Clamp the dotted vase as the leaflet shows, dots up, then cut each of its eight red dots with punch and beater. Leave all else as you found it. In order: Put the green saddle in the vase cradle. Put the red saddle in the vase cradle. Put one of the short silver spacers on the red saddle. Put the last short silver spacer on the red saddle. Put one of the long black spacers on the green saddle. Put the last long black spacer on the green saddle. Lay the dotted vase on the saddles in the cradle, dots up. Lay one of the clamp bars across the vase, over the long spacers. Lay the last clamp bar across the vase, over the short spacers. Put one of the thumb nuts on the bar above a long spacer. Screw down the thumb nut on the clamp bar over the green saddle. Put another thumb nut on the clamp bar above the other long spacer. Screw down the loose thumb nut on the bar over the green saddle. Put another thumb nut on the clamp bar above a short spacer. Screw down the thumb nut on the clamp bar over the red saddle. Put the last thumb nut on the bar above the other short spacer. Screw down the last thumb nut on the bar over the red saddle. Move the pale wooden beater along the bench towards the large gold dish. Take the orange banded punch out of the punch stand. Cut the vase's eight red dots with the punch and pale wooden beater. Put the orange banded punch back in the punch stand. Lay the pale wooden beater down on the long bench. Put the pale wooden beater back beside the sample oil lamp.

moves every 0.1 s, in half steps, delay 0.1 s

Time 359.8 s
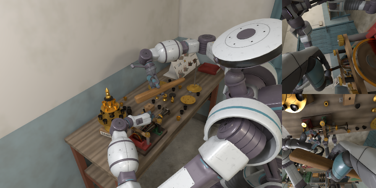C534 R516664495527503404526596511031t514533652i530583654m506587655e604631582 L494704492515532594402518510000t524456633i528434635m509444579e486709341

R547504465514498518500 L526498479519498524500
R545506467514500518500t501522493i499484495 L526502479516498522500
R543508467514500520500 L524504483516498522500
R539508471512498518500 L522506484516498522500
R526504481508498510500 L514504490510500514500
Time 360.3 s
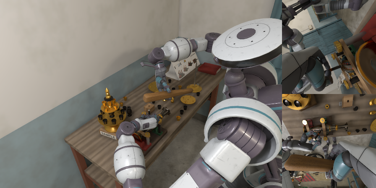C534 R527667486525521406509597524030t506535651i530581654m506589655e615629583 L500703488508519598400496509000t524456633i528434635m509444579e491711332

Rt505520495m501488497e506488500
L500500500500500500500
hold
hold
L500498502
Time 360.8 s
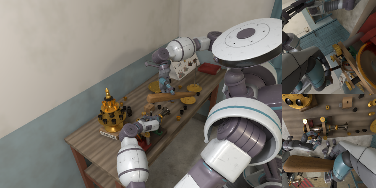C534 R530668484525525407505596527030t506535651i530581654m508589656e618628583 L502704486506515599401489508000t524456633i528434635m509444579e494712329

L498500502
Rm500489497 L498502502
L498504502
L500506502
L500506500
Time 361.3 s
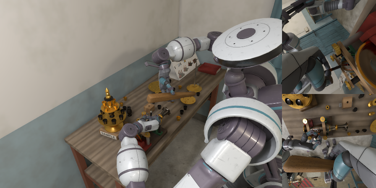C534 R530667484525525407505596527030t506535651i530581654m508589656e618628583 L501704487507515599401489508000t524456633i528434635m509444579e494712330

L500506500
L498506500
L500506502
L500506502
L500500500
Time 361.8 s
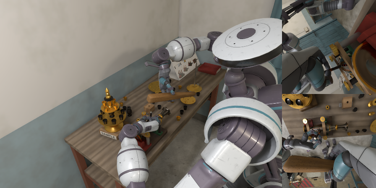C534 R531667484525525407505596527030t506535650i530581654m508589656e618628583 L501705487507515599401489508000t524456633i528434635m509444579e494713330

hold
hold
hold
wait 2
R498498504 L500502500
R498496508502500498500
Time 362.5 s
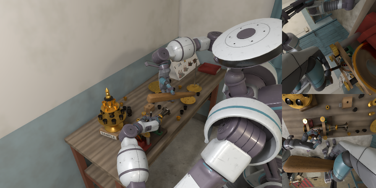C534 R531667484525525407505596527030t506535650i530581654m508589656e618628583 L501705487506515599401489508000t524456633i528434635m509444579e494713330

R496494510 L500504502
R496494508502500498500
hold
hold
R500500502 Lt503487496
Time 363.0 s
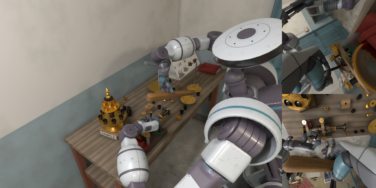C534 R530667486526526407506596529030t506535650i530581654m508589656e617627583 L501705487506515599401489508000t524456633i528434635m509444579e494713330

hold
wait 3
R498500502
hold
hold
hold
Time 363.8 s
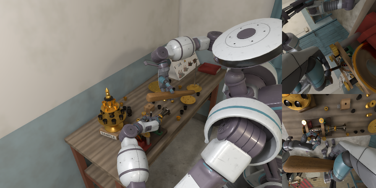C534 R530667486526526407506596529030t506535650i530581654m508589656e617627583 L501705487506515599401489508000t524456634i528433636m509444579e494713330

L500498500
L500496498
L500496498
L500498498
L500500498
L500504500
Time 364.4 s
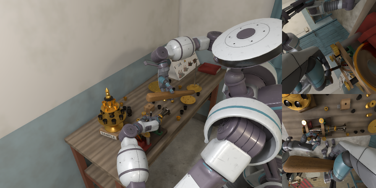C534 R530667486526526407506596529030t506535650i530581654m508589656e617627583 L501705487506515599401489508000t524456634i528433636m509444579e494712330

L500506500
L500506502
hold
hold
hold
R495636544517512456500e456528497
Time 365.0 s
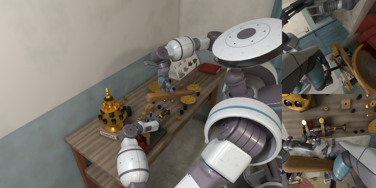C534 R530667486526526407506596529030t506535650i530581654m508589656e617627583 L501705487506515599401489508000t524456634i528433636m509444579e494713330

R494730574530518425500e418552494
R496572522508504478500i500488496m499490497e476518499
R499338450481488552500e552460503
R509312436483488558500t521522496i499491497m498486495 L504492496t503485492i503514491
R509422460t515523495i498489497m499488496 L510488490
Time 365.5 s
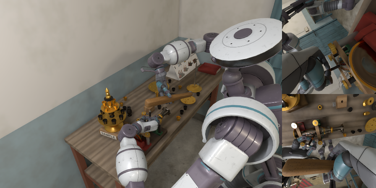C534 R528670488525526407511595530030t504534650i531579653m508589656e614629583 L500706487507515599401490508000t524456634i528433636m509444579e494713330

R490492484 L494492490502498500500
R480506494t506523494i499485496m500490497 L480500490
R484506492498500498500t501524493m500492498 L482506486504500500500
R494500488t499523493 L490506482
R502498488 L498504486
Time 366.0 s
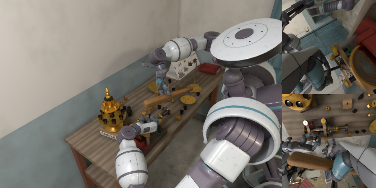C534 R526668484525526407508595529031t512533652i530582654m506587655e613627583 L499705484506513599401489507000t524455633i528433636m509444579e495713328

Rt501522494
hold
hold
hold
R500496504500500502500 L500498502
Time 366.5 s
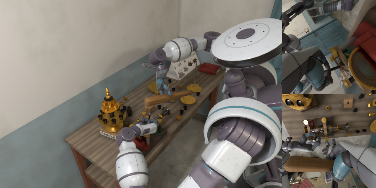C534 R527668483525526407507595529030t507534651i530581654m506589656e612627583 L498705483506513599401489507000t524455633i528433636m509444579e496713326

R498496508500498504500m501489497
R498496510500498506500 L500504504
R498496510 L500508504
R498496506498500502500 L500510502e500498500
L500508500
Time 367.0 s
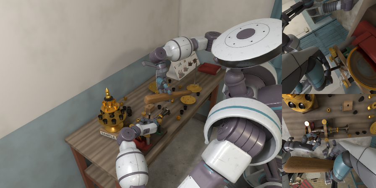C534 R526667485525527407504596529030t506534651i530581654m507589656e613627583 L498706483506513599401489507000t524455633i528433636m509444579e496713327

L500504500
hold
hold
hold
R506504506500498502500
R510528514502500498500
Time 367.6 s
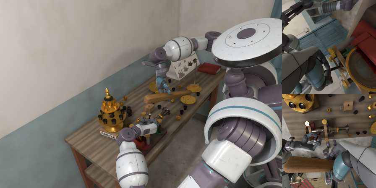C534 R526667484525526407504596528030t506534651i530581654m507589656e613627583 L498707483506513599401489507000t523455633i528433636m509444579e496713327

R503642542519512460500e468528499
R495718560533520433500e422544492
R496556516508504482500e480510498
R501336458477486551500t508521495i500490496e560460505
R507316446479486554500t520522496i499490496m498486495 L504494496
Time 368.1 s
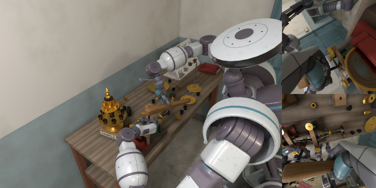C534 R526685491526528407521592533029t504534650i530579654m508589656e608633583 L497707484506513599401489507000t523455633i528433636m509444579e496713327

R503418462 L508490494t504487493i503516490
R484490480498500500500t514523495m499488496 L492494492502500498500
R472502491500500496500t506524494i499485496m500491497 L478500488502500494500
R478500488500500496500t500524493m500493498 L478508482502500494500
R488496482500502496500t499524493 L488508480502500496500
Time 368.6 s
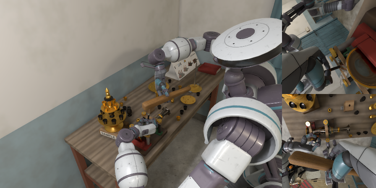C534 R523668483526527407505596529031t514533652i530583654m506586655e611627583 L496706481506512599401491507000t523455633i528433636m509444579e497713326

Rt499523493 L496504486
R500498496
Rt502522494m501490497
hold
hold
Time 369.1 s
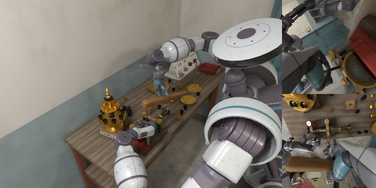C534 R523668481525527407506595529030t507534651i530582654m506589656e607627582 L495707479506511599401493507000t523455633i528433636m509444579e498713324

hold
R502498498 L502498498
R502498498
hold
hold
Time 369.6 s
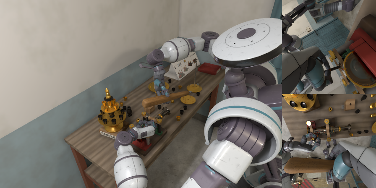C534 R523668480525527407506595529030t506534651i530581654m507589656e607627582 L495707479506511599401492507000t523455633i528433636m509444579e498713324

hold
R500498502
R498496504502500500500
R498496506 L500502502
R498496506 L500504502
R498498504 L500508502
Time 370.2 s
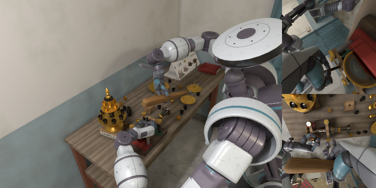C534 R523667481525528407507595530030t506534651i530581654m507589656e607626582 L495707479506511599401492507000t523455633i528433636m509444579e498713324

L500508502
hold
hold
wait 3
R498500502
hold
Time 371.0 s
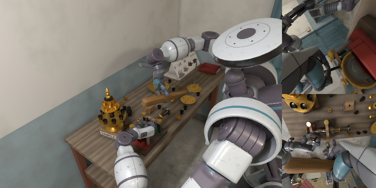C534 R522667482525528407506595530030t506534651i530581654m507589656e607627582 L495708480506511599401492507000t523455633i528433636m509444579e498714324

hold
hold
R501632540523512457500e460522495
R503724566538520429500t505521495i501486496e424544488
R500568520510504480500e478514496 L496506502500500498500
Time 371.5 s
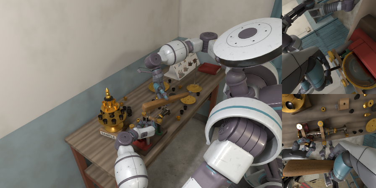C534 R523685487526532409526588539030t505534651i530580654m507589656e604628582 L496708479506511599401492507000t523455633i528433636m509444579e498714325

R493342456475486549500i500490497e548464507 L496500502e496494496
R501318444475486555500 L504494498t505487494i503516489
R505424464491492524500 L508490494
R490494486 L494494490
R480504494 L480498488
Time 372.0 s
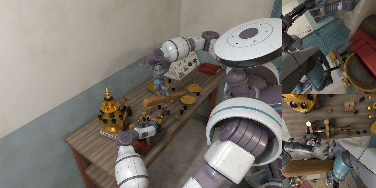C534 R522667480526529408506595531029t504535651i531580654m507589656e606626582 L496706479506511599401493507000t524455633i528433636m509444579e498713324

R484504492 L480504486
R494500488 L488506484500500500500
R500498490 L496502488
hold
hold
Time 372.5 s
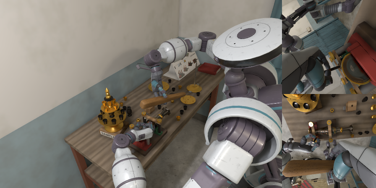C534 R519668478526528407506595531029t504535651i531580654m507589656e602627582 L492707476506511599400493507000t524455633i528433636m509444579e499712321

L498502502
hold
hold
R502496498
R502498498
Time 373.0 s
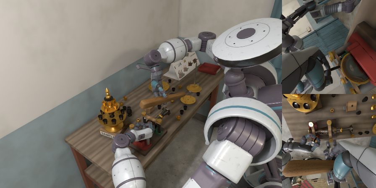C534 R519668478526528407507595530029t504535651i531580654m507589656e602627582 L492708476506511599400493507000t524455633i528433636m509444579e498712322

hold
hold
hold
hold
R498498502500502498500
R496498502502502496500 L500500500
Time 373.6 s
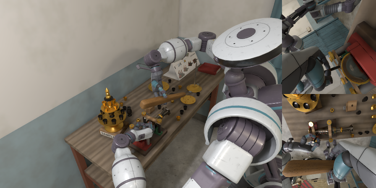C534 R519668478526528407507595530029t504535651i531580654m507589656e602627581 L492708476506511599400493507000t524455633i528433636m509444579e499712322

R496498504504502494500 L498504502
R494498504504500496500 L498506502
R496498502502500498500 L500508502
L500508502
hold
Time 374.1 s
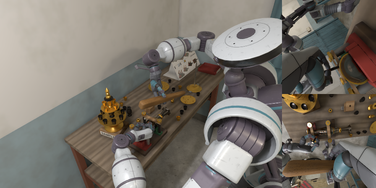C534 R518668479526529408511594533029t505535651i531580654m507589656e600626581 L492709476506511599400493507000t524455633i528433636m509444579e499713322

hold
hold
hold
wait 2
R498500502
hold
